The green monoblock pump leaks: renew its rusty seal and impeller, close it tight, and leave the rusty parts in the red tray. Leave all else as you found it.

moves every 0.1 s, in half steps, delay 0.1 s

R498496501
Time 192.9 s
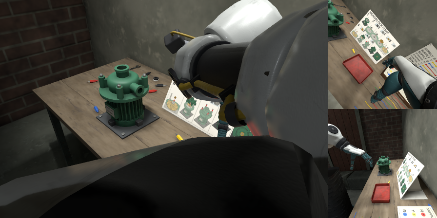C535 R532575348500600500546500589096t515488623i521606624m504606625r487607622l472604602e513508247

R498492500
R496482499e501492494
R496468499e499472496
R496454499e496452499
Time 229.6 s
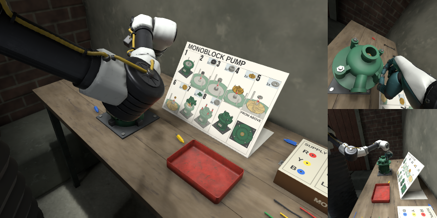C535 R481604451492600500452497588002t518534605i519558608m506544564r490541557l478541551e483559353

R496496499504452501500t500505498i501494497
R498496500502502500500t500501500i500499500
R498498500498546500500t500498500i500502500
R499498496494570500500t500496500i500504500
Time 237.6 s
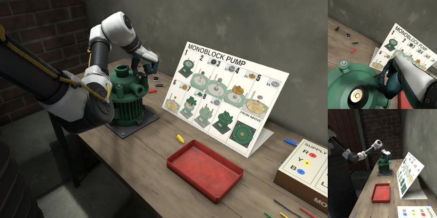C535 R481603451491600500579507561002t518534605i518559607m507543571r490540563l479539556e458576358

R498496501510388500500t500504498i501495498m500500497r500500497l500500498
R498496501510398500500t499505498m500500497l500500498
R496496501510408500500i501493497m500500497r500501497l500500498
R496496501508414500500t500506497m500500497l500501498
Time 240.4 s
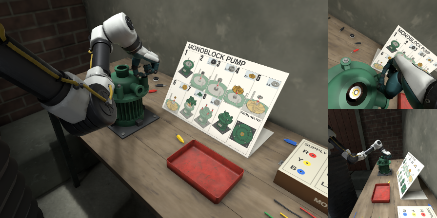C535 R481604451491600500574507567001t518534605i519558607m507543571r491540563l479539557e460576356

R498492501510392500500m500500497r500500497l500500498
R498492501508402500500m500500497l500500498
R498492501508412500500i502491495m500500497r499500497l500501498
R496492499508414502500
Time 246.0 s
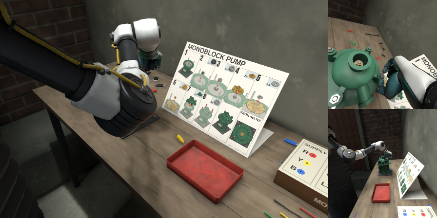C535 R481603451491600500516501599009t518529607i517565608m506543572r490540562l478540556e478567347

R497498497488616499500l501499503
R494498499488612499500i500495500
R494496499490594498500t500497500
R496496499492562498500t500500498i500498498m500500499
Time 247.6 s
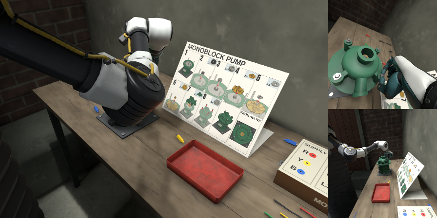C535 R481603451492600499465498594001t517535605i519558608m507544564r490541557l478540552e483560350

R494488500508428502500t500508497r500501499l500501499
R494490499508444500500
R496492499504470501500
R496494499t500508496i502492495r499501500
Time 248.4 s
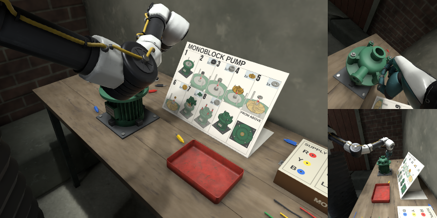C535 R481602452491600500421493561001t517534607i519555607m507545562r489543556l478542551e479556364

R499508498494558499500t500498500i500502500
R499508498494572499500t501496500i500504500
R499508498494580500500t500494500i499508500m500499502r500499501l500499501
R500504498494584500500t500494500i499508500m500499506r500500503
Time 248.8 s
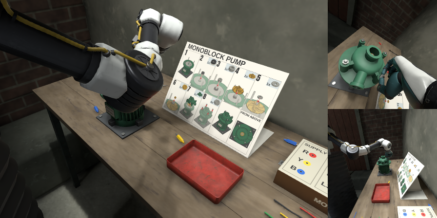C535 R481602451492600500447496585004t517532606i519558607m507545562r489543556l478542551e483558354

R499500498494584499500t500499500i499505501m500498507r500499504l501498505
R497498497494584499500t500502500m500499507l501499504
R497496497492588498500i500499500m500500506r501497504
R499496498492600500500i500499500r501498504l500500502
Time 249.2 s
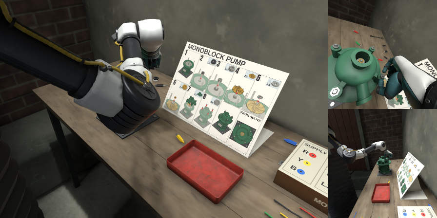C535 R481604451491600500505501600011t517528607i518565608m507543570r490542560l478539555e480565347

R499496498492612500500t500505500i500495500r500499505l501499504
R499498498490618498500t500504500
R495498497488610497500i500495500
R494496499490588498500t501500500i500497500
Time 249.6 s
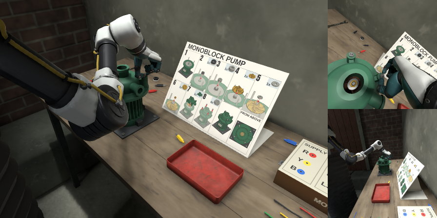C535 R481604451490600501574507567005t517532607i518561608m507543574r490540565l479539559e461575356

R497496497495548497500t500500499i500498499
R499496498500494498500t501503497i501495497m500500497r500500497l500501498
R501496496504444499500t501507496i502492495l501500497
R503496497508408500500t500505497i501494496m500500497r500500497l501500497
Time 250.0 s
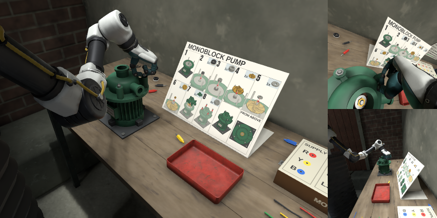C535 R481604451491600500592508539003t518533606i518559608m507543573r490540565l479539559e452576363

R500494498509390498500t500505498m500500497r500500497l501501498
R498492500511384499500t499506497i501495497m500500497r500500497l500500498
R496492501510390500500t499508497i502491497m500500497r500500497l500500498
R496492501510402502500m500500497r500500497l500500498
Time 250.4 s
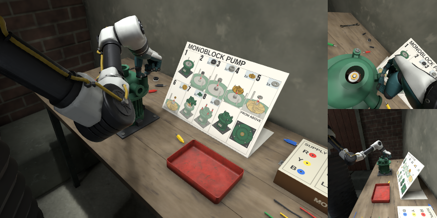C535 R481604451492600499541504591002t520534605i518559607m507543569r490540561l479540555e471572350

R498492501510412502500i501490496m500500497r500501497l500501498
R500492500508416502500
R500490500508416500500t499508496m500501498r500501498l500501498
R500490500508418500500
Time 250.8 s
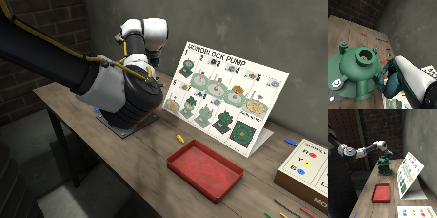C535 R481603451492600499476499597001t520535606i518558609m507543565r490540558l479540553e483561349

R500490500508424502500
R500488502508430502500t497507497m500501499r500502499l500501499
R500486502508450502500t497506497i502492494
R500490502504476501500t497505498i502494496
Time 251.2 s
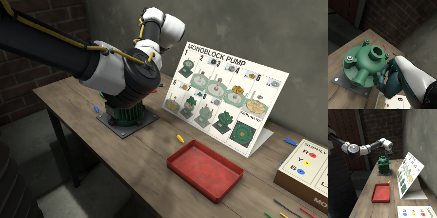C535 R480603451492600499428494569000t520536605i518556608m507545564r490541557l478541551e481557360

Rt497504497
Rt498504498i501496497r499501500
hold
R500488502
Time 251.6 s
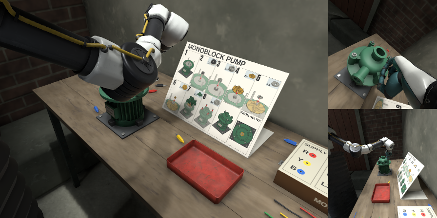C535 R480602451491600500421493561000t519535606i520555607m507545563r490543556l478542551e480556363

R501480502t499505497
R502470500500504498500
R503460497500506500500t500506498i500496499
R520474476496522501500
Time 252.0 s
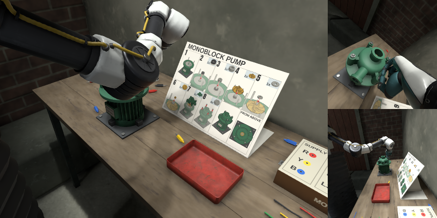C535 R481599452492600501422493562000t518539604i520552605m507545563r490543556l478542551e481555363

R542498457494540500500t500501503i499499503m499498511r500497510l501497509
R534508461496532501500t500502502
Rt500503501
Rt500501499i500498499
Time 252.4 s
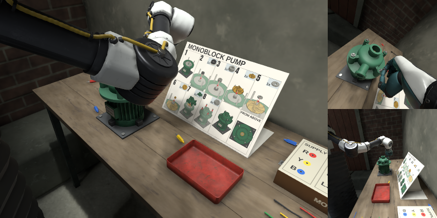C535 R487598445491600499436495576000t517540607i519552608m506543571r490540564l479539557e490550352

R495498503500500500500t501502498i501496498m500501499r500500499l500501499
Rm500500498r500500497l501501498
R499496498m500500497l501500497
R504492493500496500500t500502499i500498499l501500498
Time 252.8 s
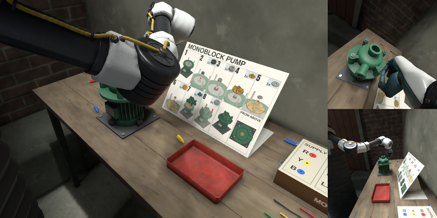C535 R487598446491600499436495577000t518540606i519551608m506543572r490540565l479539558e490550351

R516484483500490500500t500501499i500501499m501500500r501500500l500500501
R531474473498482500500t500496500i499507500m500500502r500500502l500500502
R547464458494472500500t500494501i499509500r500500502
R558460448492468500500t500492500i499510500m500500502r500500502l500500502
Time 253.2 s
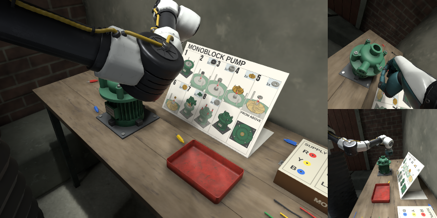C535 R491595443491600498431495572000t518539606i519553608m507543571r490540564l479539558e492547351

R563464444490466500500t500494500i499506500m500500502
R559474447490468500500t500493501i499507500
R542488457492476500500t500495501
R524498471496484499500t500497500
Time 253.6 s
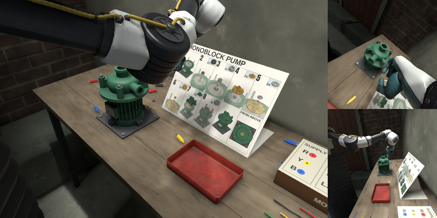C535 R504589432492599490416499554008t518530606i518564608m506543574r490540566l479539560e494540355

R510498484498492500500
hold
R497496497
hold
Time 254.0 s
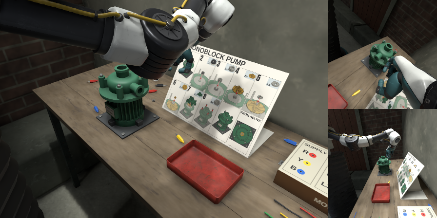C535 R508589428493599488412499548012t518528606i517567608m506543574r490540566l479539560e494540357

hold
hold
B503499505
B509497514
B517495525
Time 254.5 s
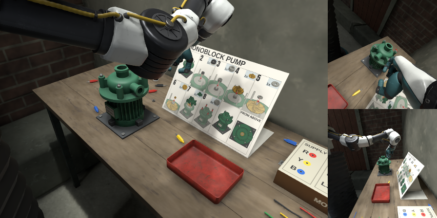C535 R508588429493599488412500547012t518528606i517567608m506543574r490540566l479539560e493540358

B525493537
B533491548
B539490556
B543489562
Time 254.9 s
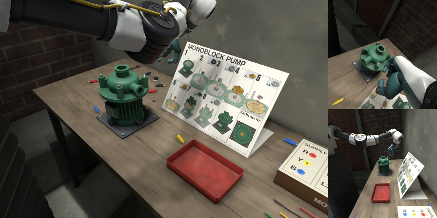C535 R497589451494599487408500538012t518528606i517567608m506543574r490540566l479539560e490540380

B547489569
B548489571
B550488573
B550488574
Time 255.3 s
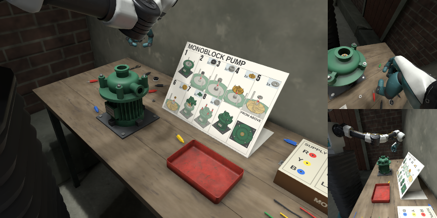C535 R471589492497599486402500519012t518528606i517567608m506543574r490540566l479539560e478540420

B549488571
B545489565
B541490560
B535491552
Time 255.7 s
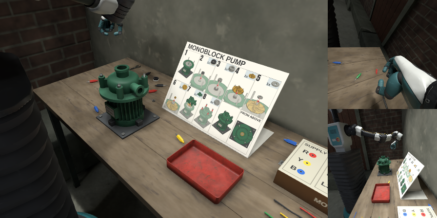C535 R434589529500599486400500499012t518528606i517567608m506543574r490540566l479539560e457540459

B529492543
B522494532
B513496520
hold
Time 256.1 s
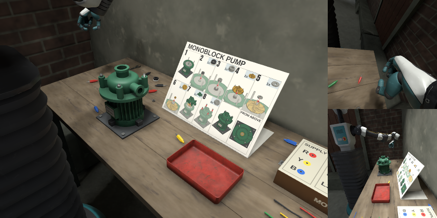C535 R408589547502599486401500485012t518528606i517567608m506543574r490540566l479539560e440539481

hold
hold
hold
hold
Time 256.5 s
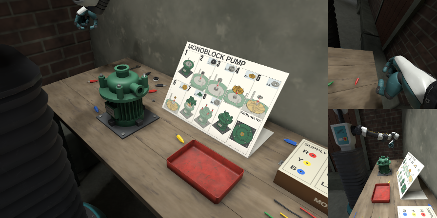C535 R406588548502599486401500484012t518528606i517567608m506543574r490540566l479539560e438539483

hold
hold
hold
hold
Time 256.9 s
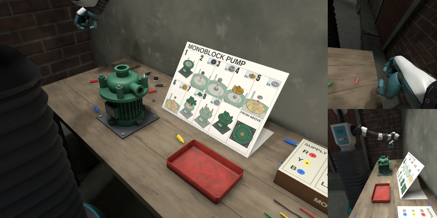C535 R405589549502599486401500484012t518528606i517567608m506543574r490540566l479539560e437540483

R515508481500492500500
R532522469500482500500
R549536459500474500500
R558546448498470500500
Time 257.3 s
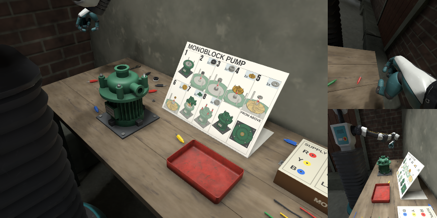C535 R408591546503599486402500478012t518528606i517567608m506543574r490540566l479539560e439540482

R563550444498468500500
R565548444497468497500
R565546444497470497500
R564546442495472497500
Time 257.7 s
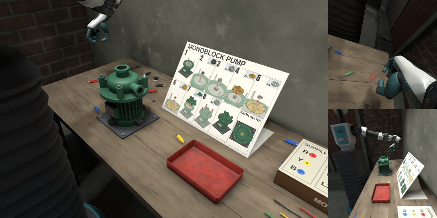C535 R422602536507599486410500457012t518528606i517567608m506543574r490540566l479539560e445540479

R566544442495472495500
R566544442495474495500
R566542442496476493500
R566542442494476492500
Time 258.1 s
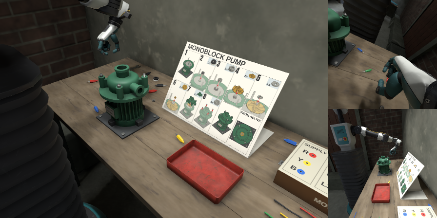C535 R436613525512598485420500439012t518528606i517567608m506543574r490540566l479539560e450540475

R566538442494476492500
R564538440496476493500
R566536440496476491500
R567536438496476493500
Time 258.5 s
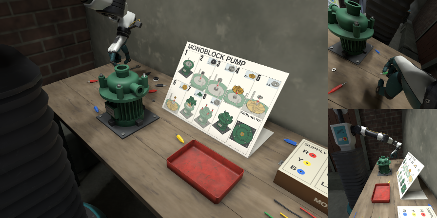C535 R451622513520597484432502426012t518528606i517567608m506543574r490540566l479539560e454541470

R565536438498474493500
R565534438498472493500
R565532438498470493500
R565532438499468496500
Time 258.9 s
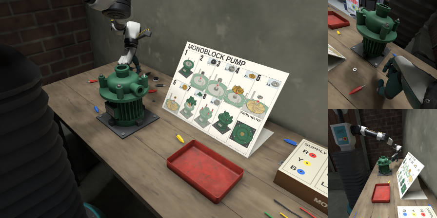C535 R467631500528595486448503415012t518528606i517567608m506543574r490540566l479539560e460540465

R565534436499466496500
R562532439499466496500
R550524449500472498500
R536514464500478500500
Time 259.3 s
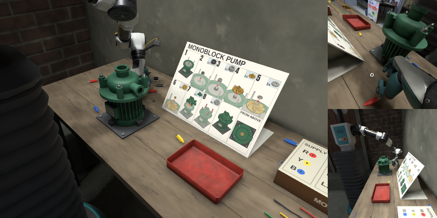C535 R481639488533594493470503405012t518528606i517567608m506543574r490540566l479539560e465540458

R517504482500488500500
hold
hold
hold
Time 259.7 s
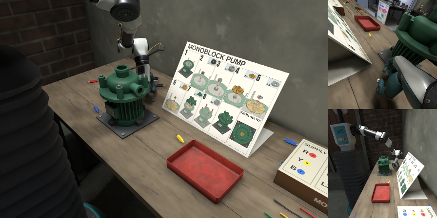C535 R487642483534594496480503402012t518528606i517567608m506543574r490540566l479539560e467539456

R497496497
hold
hold
R498494500
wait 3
R498514500500500498500
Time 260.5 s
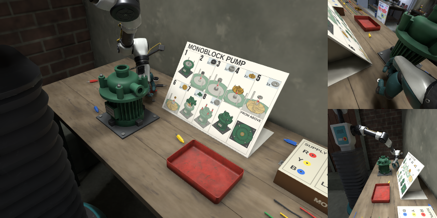C535 R487642483534594496480503402012t518528606i517567608m506543574r490540566l479539560e467539456

R500532500500502498500
R499540498
R498534500500502498500
R496528499
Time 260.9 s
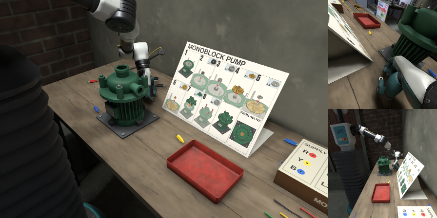C535 R487648483534594496479503402012t518528606i517567608m506543574r490540566l479539560e463549453

R496518499
R496508499
hold
hold
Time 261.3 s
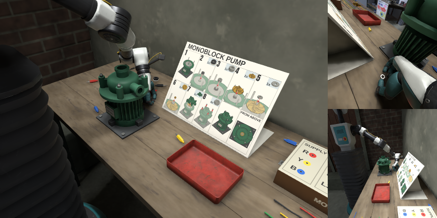C535 R487653483535594496478503402012t518528606i518567607m506543574r490540566l479539560e458556452

Rt500505500i500496501
hold
Ri500496501
Rt500502500i500496501
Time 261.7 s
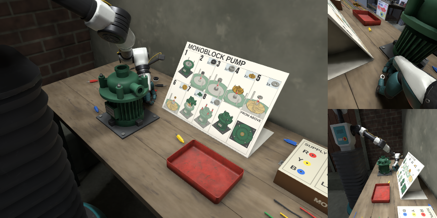C535 R487652483535594495478503402008t518531606i518564607m506543574r490540566l479539560e458556452

Ri500496501
Rt500501500i500495500
Rt500502500i501495500
Rt500503500i501495500
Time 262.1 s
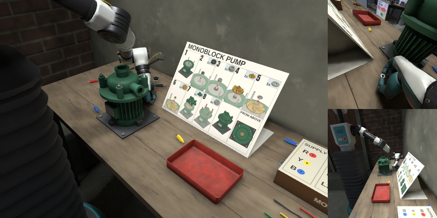C535 R487652483535594496478503402003t518533607i518560608m506543574r490540566l479539560e458556452

Rt500500499i500499500
Rt500502498i500498499m500500498r500500499l500500499
Rt500504497i500496497m500500497r500500497l501500497
Rt501505498m500500497
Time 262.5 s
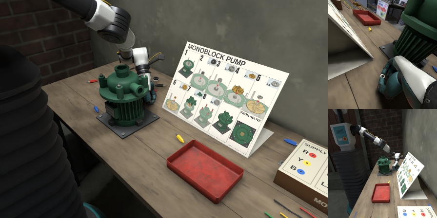C535 R487653483535594496478503402002t518533606i519558607m506543574r490540566l479539560e458556452

Rt501506498i501494498m500500497r500500497l501500497
Rm500500497r500500497l501500497
Rm500500497
Rm500500497r500500497l500500498
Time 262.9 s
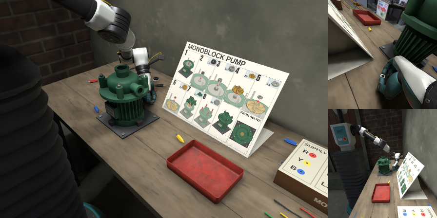C535 R487653483535594496478503402001t518534606i518558607m506543570r490540562l479539556e458556452

hold
R498496500m500500497r500501497l500500498
R498486500
R498474500
